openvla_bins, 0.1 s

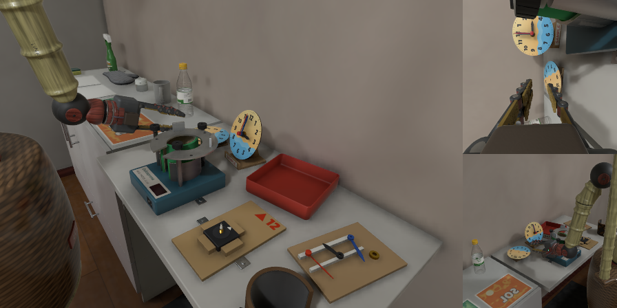R -173 -103 864, 78 3 63, -26 92 28, 35. Camera 452, 2 -87 -49

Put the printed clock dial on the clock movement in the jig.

127 135 137 131 128 127 67
